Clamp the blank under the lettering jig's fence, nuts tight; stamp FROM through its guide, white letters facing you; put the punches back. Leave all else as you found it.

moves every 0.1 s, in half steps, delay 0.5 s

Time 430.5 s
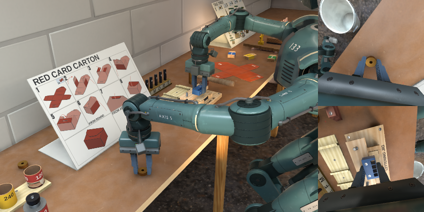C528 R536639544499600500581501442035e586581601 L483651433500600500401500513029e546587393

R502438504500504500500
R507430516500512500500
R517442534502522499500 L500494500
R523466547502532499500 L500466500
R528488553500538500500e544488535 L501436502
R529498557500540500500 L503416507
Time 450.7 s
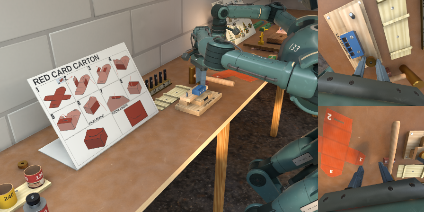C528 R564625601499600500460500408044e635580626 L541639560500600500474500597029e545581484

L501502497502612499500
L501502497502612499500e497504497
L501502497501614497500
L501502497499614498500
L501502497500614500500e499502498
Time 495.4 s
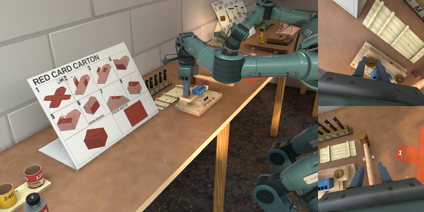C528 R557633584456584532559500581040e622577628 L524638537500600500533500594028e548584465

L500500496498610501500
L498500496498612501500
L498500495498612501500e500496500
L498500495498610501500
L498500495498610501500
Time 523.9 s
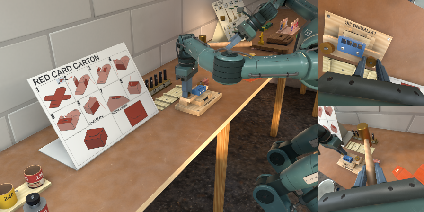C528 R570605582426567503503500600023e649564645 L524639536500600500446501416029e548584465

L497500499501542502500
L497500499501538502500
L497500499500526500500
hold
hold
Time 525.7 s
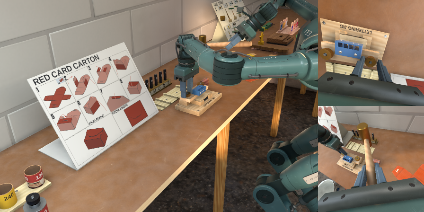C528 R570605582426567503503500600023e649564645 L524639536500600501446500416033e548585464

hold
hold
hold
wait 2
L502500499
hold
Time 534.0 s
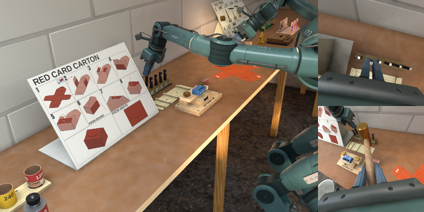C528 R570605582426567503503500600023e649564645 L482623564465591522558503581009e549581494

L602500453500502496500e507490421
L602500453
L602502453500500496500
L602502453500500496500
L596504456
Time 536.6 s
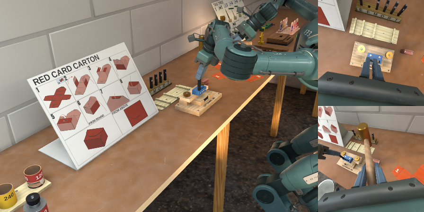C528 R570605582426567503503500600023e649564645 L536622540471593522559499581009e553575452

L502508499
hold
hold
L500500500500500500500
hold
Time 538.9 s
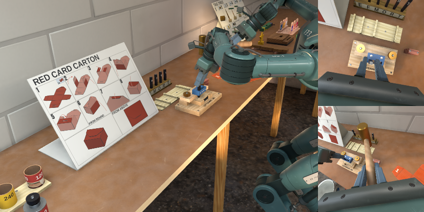C528 R570605582426567503503500600023e649564645 L536629540470593522559499581023e552578452

R481478410499498518500 L444496422
R480478408500498520500 L451498432
R481478406502498519500 L460500443e522504464
R481478406502498519500e436478419 L479500468
R482478410500500520500e444478416 L493498490500500500500
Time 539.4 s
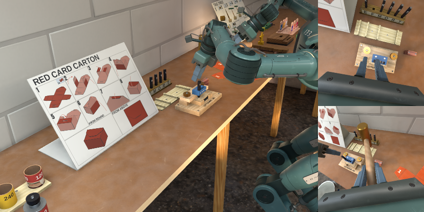C528 R568604577424564504504499600023e644562641 L532621533470593522559500581023e555577446

R485480421499500518500 L499500498
R488482438499498513500
R493486464500498511500
hold
hold
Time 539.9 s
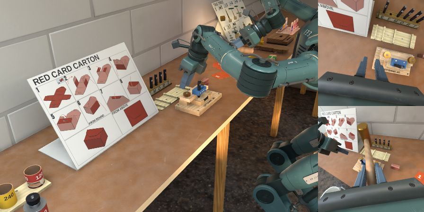C528 R563600552416554504503498600023e625557623 L520621518470593523559499581023e561580434

hold
hold
hold
R513648501500502454500
R525772498498502416500
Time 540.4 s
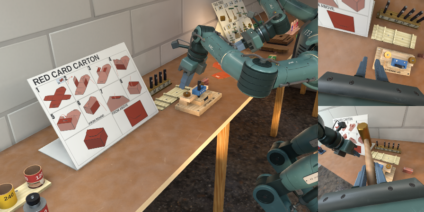C528 R560597539412548503503499600023e618555610 L520621517471593523559499581023e561580434

R524702496
R511530500499500492500 L500500500
R503466501
R498478501501500506500
hold
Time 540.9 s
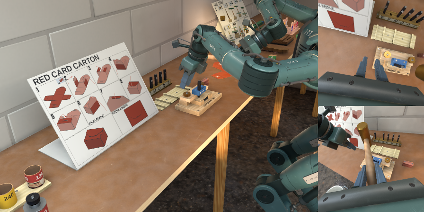C528 R562617539425566504503498600023e616559610 L520620517470593523559499581023e561579434

hold
R498466501499500513500
R496434500501500522500
R493416505501500528500
R496420515500500526500
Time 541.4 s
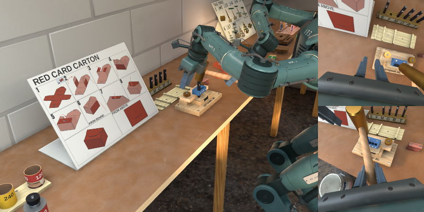C528 R563628539434575503503499600023e612569609 L520621517470593523559499581023e561580434

R505440552501500517500
R513456586501500508500 L504498505
R522474606 L517498523
R521476609500502500500 L533500545
R522476606 L545500559
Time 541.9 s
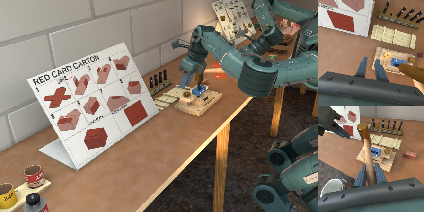C528 R562617540425566503503499600023e614564610 L520621517470593523559499581023e561580434

R520476605500502500500 L550500565
R518478592 L549498568
R517482578501500502500 L548502564e478484555
R508486544502500504500 L536516548
R502490514 L524530529
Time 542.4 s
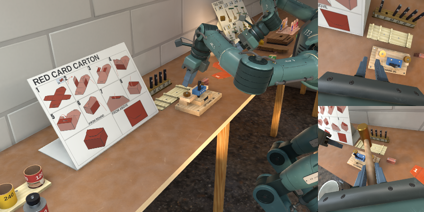C528 R566608563424565503503499600023e629561629 L524621524470593523559499581023e559579437

L510542513
L503540503
L502526499
hold
hold
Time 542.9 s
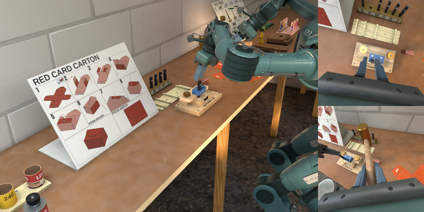C528 R570605582426567503503499600023e649563644 L536623539470593522559500581023e553576451

hold
L500498500500500500485
hold
hold
hold
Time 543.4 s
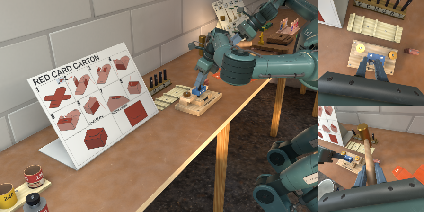C528 R570605582426567503503499600023e649563644 L536630540471593522559499581023e552579452

hold
hold
L502500499500500500497
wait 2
L500472500
L500442500
L495422502
L484426507e502468510
L452450521e496478526
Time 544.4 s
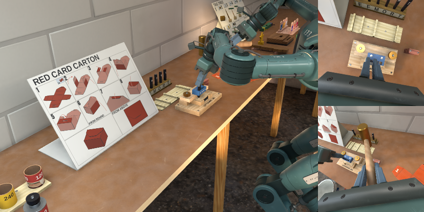C528 R570605582426567503503499600023e649563644 L536630540470593522559499581008e552579452

L424476535e490490542
L409494542e487498551
L407498541e487502556
L407500541e489504559
L405500542e490506568
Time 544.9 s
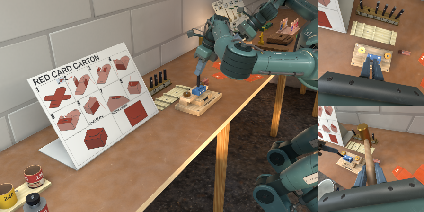C528 R570605582426567503503499600023e649563644 L535616540471593522559499581008e553574453

L405500542e493506575
L407498541e497504584
L410500539e504502590
L416502539
L432514530
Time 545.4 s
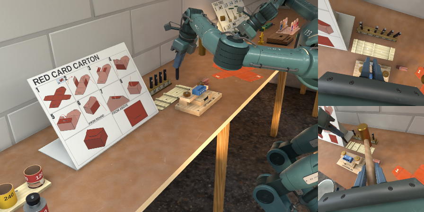C528 R570604582426567503503499600023e649563644 L512613551471593522559499581008e550573467

L452530521
L471544513
L488546507
L496534502
L499514498
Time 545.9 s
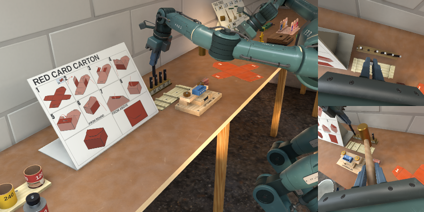C528 R570605582426567503503499600023e649563644 L488613561471593522559499581008e550574490

hold
hold
hold
L501514497
L501528497
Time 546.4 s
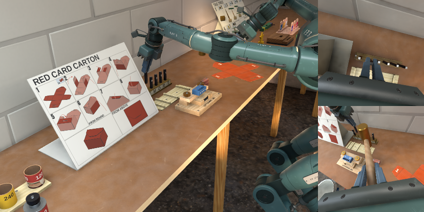C528 R570605582426567503503499600023e649563644 L481623564470593523559499581008e551580500

L502534499
L504528498
L504522498
L501516497
L500508500
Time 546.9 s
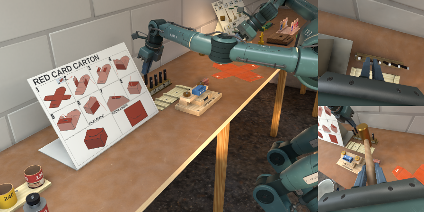C528 R570605582426567503503499600023e649563644 L481625564470593523559499581008e551581499

hold
hold
hold
L503510501
L502520499
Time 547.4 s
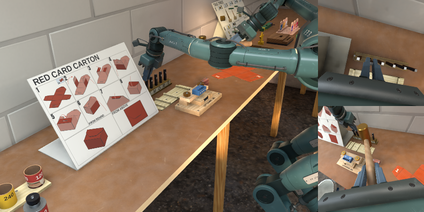C528 R570605582426567503503499600023e649563644 L481632564470593523559499581008e550584497

L500524500
L502518499
L502508499
hold
hold
L502498499500500500514
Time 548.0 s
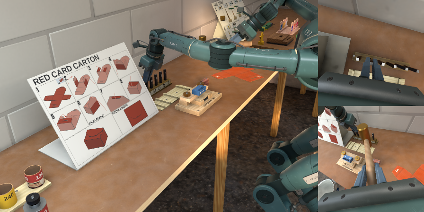C528 R570605582426567503503499600023e649563644 L481634564470593523559499581008e550586497

hold
hold
hold
hold
hold
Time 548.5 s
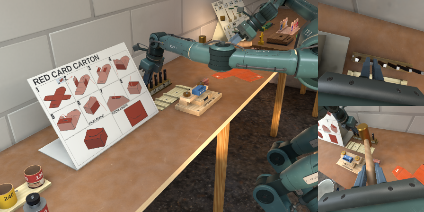C528 R570605582426567503503499600023e649563644 L481636564470593523559499581008e550587497

hold
L500472500
L504450505
L523454533e507470521
L544478561
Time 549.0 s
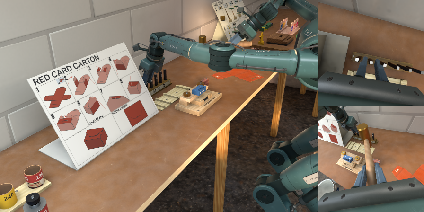C528 R570605582426567503503499600023e649563644 L481636564470593523559499581022e550587497

L556492578498500501500
L558498577
L549504568
L538510551
L521510528
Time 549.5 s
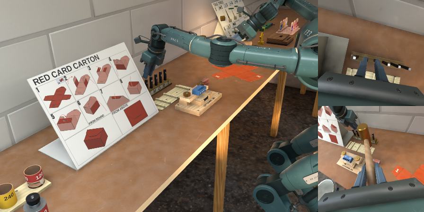C528 R570604582426567503503499600023e649563644 L484629569470593523559499581022e550583498

hold
hold
hold
hold
L500512500
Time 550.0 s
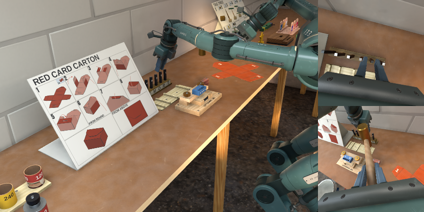C528 R570605582426567503503499600023e649563644 L497630586470593522559500581022e555582510

L500524500
L500530500
L499524498500498500500
L499514498
hold
hold
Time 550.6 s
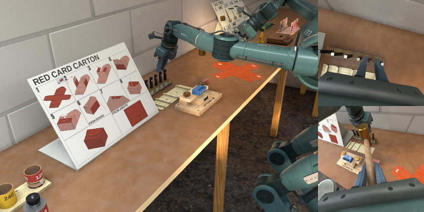C528 R570605582426567503503499600023e649563644 L497632586470593522559500581022e555583511

hold
L502500499500500500485
hold
hold
L500498500
hold
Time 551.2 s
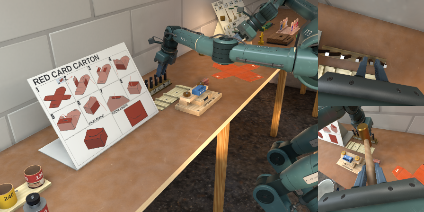C528 R570605582426567503503499600023e649563644 L497636586470593522558500581022e555586511

hold
hold
hold
L500468500
L502436499e504464500
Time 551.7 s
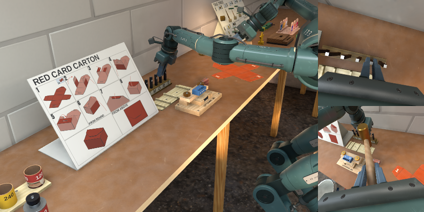C528 R570605582426567503503499600023e649563644 L497636586470593522558500581008e555586511

L505416496e504452498
L509414490
L524422474
L544436455
L559462435
L569484424e476480384
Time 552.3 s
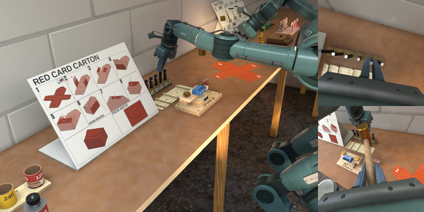C528 R570605582426567503503499600023e649563644 L497628586470593522558500581008e555583512

L576498419502502499500e483486385
L579502420
L579502420
L579502420
L576500419e511496415
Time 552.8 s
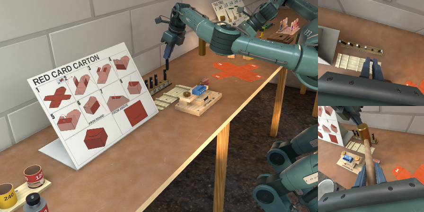C528 R570605582426567503503499600023e649563644 L507612575469593522558500581008e551573497

L573502422
L560508437
L543510457
L523508477
hold
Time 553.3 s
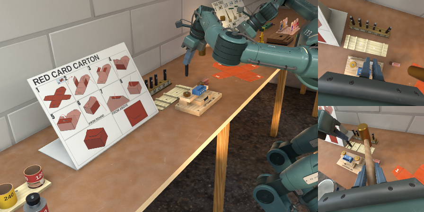C528 R570605582426567503503499600023e649563644 L527612554470592523559499581008e550571469

hold
hold
hold
L502520499498502501500
L504540498
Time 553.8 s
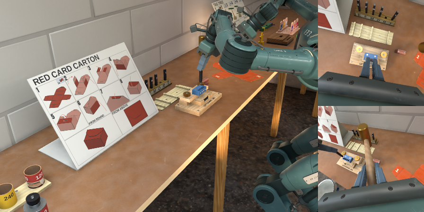C528 R570605582426567503503499600023e649563644 L538614542470593523559499581008e553572455

L501542497
L499528498501500502500
L502514499
hold
hold
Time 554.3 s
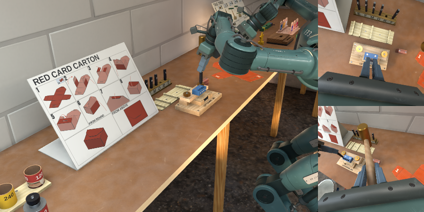C528 R570605582426567503503499600023e649563644 L538617542470593522559500580008e552572455

hold
L500510500
L500522500
L502528499
L502526499e499504498
L501522497
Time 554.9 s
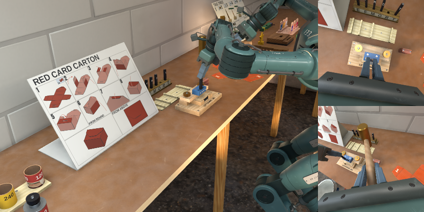C528 R570605582426567503503499600023e649563644 L538622542469593522559501580008e552575455

L502516499
hold
hold
hold
L502502499499500498514
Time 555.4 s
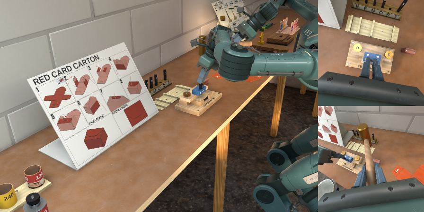C528 R570605582426567503503499600023e649563644 L538628542469592522559500580008e552577455

hold
hold
hold
hold
hold
L499468498
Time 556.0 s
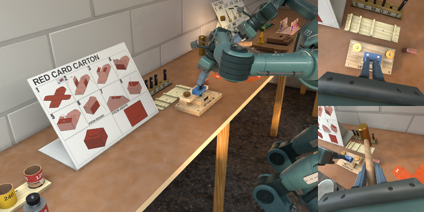C528 R570605582426567503503499600023e649563644 L538630542470593522559500580014e551578455

R500492496 L497444493
R496486467500500511500 L477450467
R488480433501500517500 L456476439
R482476403501498522500 L444490422
R480474393500498524500 L446498421e530508434
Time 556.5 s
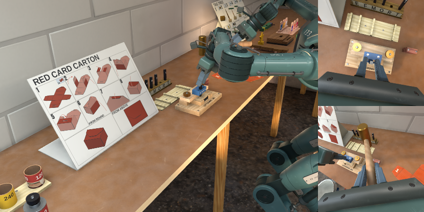C528 R570605582426567503503499600023e649563644 L538630542470593522559500580022e551578455

R480472389500498524500e417474414 L453500431
R481472391499498522500e425474404 L460500443
R484474402499498522500e440480413 L477500467
R488480422500500520500
R493484455
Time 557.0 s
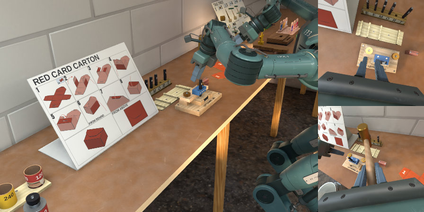C528 R567602570421561504504498600023e639560637 L531621531470593522559500580022e556577445

hold
hold
hold
hold
R500496500501500506500
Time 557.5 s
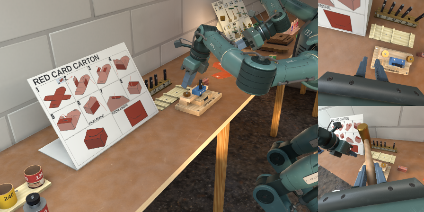C528 R563597543412548504504499600023e620555614 L522621520470593522559500580022e560578435

R507578501500500480500
R520724500498500431500
R525742498498500425500
R514594498498500475500
R506486499499500503500
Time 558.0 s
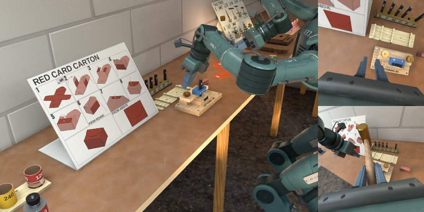C528 R562597541412548504504499600023e619555612 L522621520470593522559500580022e560578436

R498466501
hold
hold
hold
R496466500502500514500
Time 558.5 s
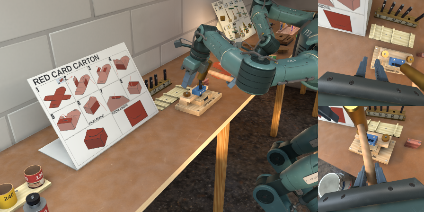C528 R565630541434575503503499600023e613571611 L522621520470593522559500580022e560578436

R494436501501500523500
R495418502501500528500
R497422512500500526500
R502440545
R508454579 L504498505
R515472600501502502500 L517498523
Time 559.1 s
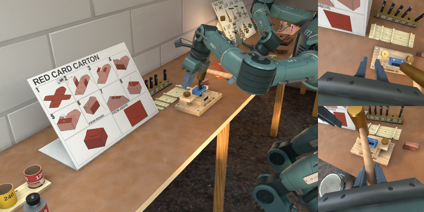C528 R565626542431572503504499600023e613568612 L522621520470593522559500580022e560578436

R517476604501502502500 L533500545
R516476602501500502500 L543500558
R518476601502500499500 L548498564
R515476589 L551498567
R512480573501502502500 L548502564
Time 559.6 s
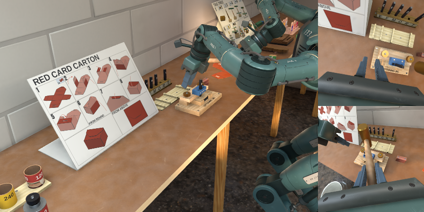C528 R565610550422562503503500600023e622561621 L522621520470593522559500581022e560578436

R507488541 L536516548
R504492514 L524532529
L509542511
L503540503e498508505
L502524499
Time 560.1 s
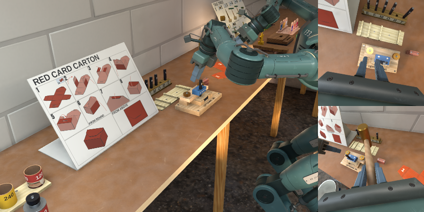C528 R569605577425566503503499600023e645562642 L533621535470593522559500581022e554576448

L502508499
hold
hold
L500498500500500500485
hold
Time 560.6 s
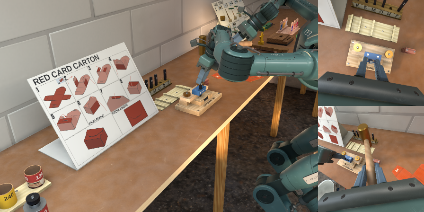C528 R570604582425567503503499600023e650563644 L538629542470593522559500581022e552577455

R500494500
hold
hold
hold
L500472500
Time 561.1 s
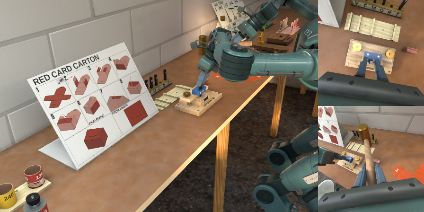C528 R570604582425566503504499600023e650563644 L539630542470593522559500581019e552577455

L500442500
L495424504
L487426515
L466448537
L444476562
